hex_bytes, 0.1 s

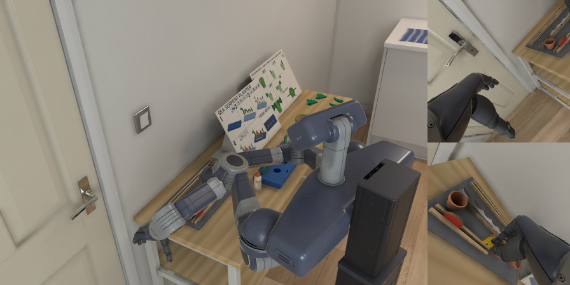R -60 1050 1257, 16 95 26, -85 0 52, 0, tips 15 39 124, 16 54 126, 7 45 63, -10 42 57, -22 41 52. L -224 940 851, 0 100 0, 69 0 -73, 96, tips 15 12 123, 21 -106 124, 4 -106 125, -13 -107 122, -28 -104 102. Base. Camera 1891, -3 55 84, 100 5 0

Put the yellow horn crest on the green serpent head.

77A7E47397E48047AEFFF800800800800800800800800800800800800800800800800800800800800800000800800800800800800800800800800800800800800800800800800
